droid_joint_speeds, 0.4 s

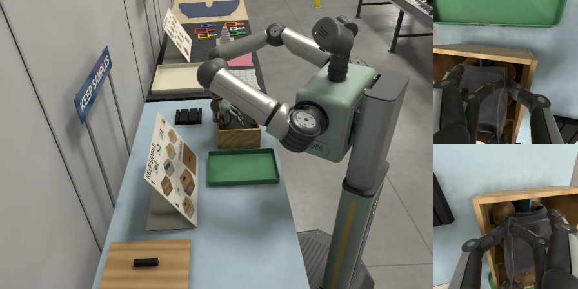R joints 112 1 -140 58 -68 47 -74, 641 -147 107, -14 -10 -99, -80 -57 17, 0, tips 0 -6 142, 23 78 145, 0 11 144, -23 89 140. L joints 113 7 -121 85 -59 34 25, 540 -2 107, -14 -11 -98, 81 57 -18, 0, tips 0 9 143, 23 -77 145, 0 -9 145, -23 -77 145. Torso joints 685. Base. Camera -295 1126 1052, 50 -62 -60, -81 -59 -5

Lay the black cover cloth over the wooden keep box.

[0.00, 0.00, 0.00, 0.00, 0.00, 0.00, 0.00, 0.82, 0.000, -0.100, 0.044, 0.000, 0.050, -0.031, 0.000, 0.115, 0.067, 0.000, 0.037, -0.029, 0.00, 0.00, 0.00, 0.00, 0.00, 0.00, 0.00, 0.81, 0.000, 0.102, 0.046, 0.000, -0.052, -0.032, 0.000, -0.124, 0.069, 0.000, -0.052, -0.030, 0.000, 0.000, 0.000, 0.000]
